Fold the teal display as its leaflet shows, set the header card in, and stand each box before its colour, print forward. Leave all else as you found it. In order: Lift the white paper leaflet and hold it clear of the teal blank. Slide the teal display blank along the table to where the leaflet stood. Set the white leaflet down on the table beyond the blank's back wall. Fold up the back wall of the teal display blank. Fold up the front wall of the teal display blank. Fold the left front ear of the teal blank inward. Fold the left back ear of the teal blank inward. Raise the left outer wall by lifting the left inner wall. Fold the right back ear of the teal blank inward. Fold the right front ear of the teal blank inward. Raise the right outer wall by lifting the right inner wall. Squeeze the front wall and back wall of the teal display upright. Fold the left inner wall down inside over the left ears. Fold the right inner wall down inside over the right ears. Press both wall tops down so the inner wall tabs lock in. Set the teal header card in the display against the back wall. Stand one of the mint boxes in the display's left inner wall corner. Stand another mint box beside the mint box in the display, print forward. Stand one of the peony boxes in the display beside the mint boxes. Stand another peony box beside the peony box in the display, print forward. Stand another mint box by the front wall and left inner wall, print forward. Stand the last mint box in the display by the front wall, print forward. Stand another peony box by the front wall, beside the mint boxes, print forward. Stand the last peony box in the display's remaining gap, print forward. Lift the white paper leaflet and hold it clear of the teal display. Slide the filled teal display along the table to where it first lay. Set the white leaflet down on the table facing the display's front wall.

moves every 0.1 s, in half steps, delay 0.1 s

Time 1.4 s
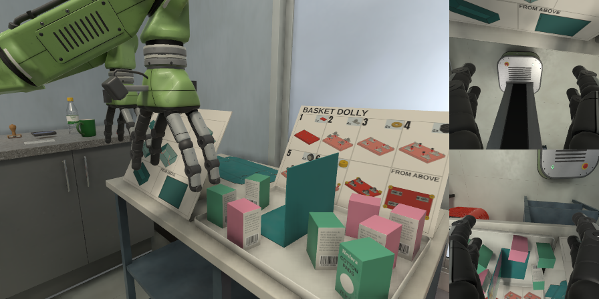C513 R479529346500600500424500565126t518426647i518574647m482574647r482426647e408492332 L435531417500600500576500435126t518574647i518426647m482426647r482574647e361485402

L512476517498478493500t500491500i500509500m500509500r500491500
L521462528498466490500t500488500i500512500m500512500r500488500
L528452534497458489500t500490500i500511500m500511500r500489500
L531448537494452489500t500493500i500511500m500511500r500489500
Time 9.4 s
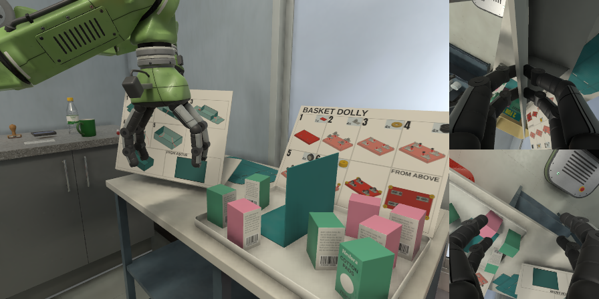C513 R474527362506600505400506508096t518444647i518556647m482556647r482444647e405492328 L456504469516591462535531588000t519503646i518491646m482492646r482505645e390463442

R479494552503440491500t500499500i500499500m500499500r500501500 L466496539500462500500
R480492550501440490500t500502500i500498500m500498500r500502500e508510494 L467496541500462500500e485510508
R482492552501440490500t500502500i500504500m500504500r500496500 L467496541501462501500e473512508
R482494552500440489500 L470496541501464501500
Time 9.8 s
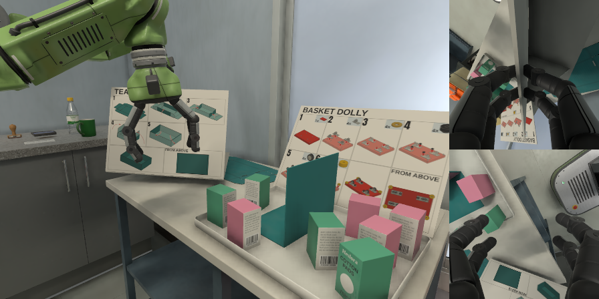C513 R470525374510599509408513463090t518446647i518551647m482551647r482449647e406493326 L449504479526591469508530595000t519503646i518491646m482492646r482505645e383468444

R482492552501440487500t500501500 L472496542500464500500
R481492553500440489500 L473496541500462500500
R482494552498440487500 L474498539500462500500
R480494550497440486500 L476496540500462500500
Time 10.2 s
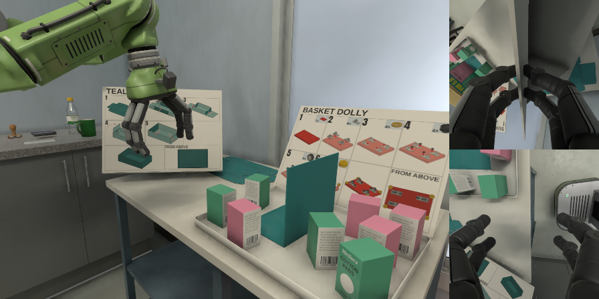C513 R467524386514598513436519425090t518447647i518552647m482552647r482448647e409493326 L444503489534591477480531593000t519503646i518491647m482492646r482505645e378472445

R480492550497442486500 L477496542500462500500
R480492550497442486500 L477496542501462499500i500532480
R482492552498442484500 L477498539501462499500
R482494552497442483500 L477498539500462497500
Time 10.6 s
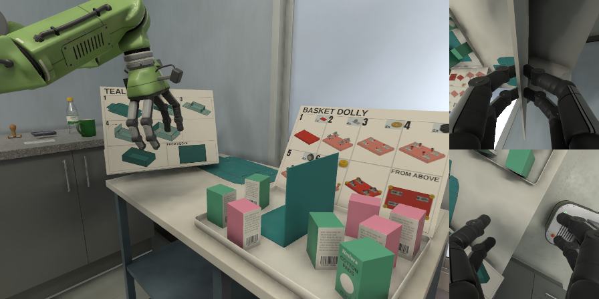C513 R463523398519597517478521405090t518447647i518552647m482552647r482448647e412493328 L439503499539591488454531583000t519503646i518491646m482492646r482505645e374475447

R482494549494442483500 L479496538498464496500
R482492549494442483500 L483496530500472497500
R482492552494442483500 L488496519500482497500
R480494550492442482500 L493496507500490497500
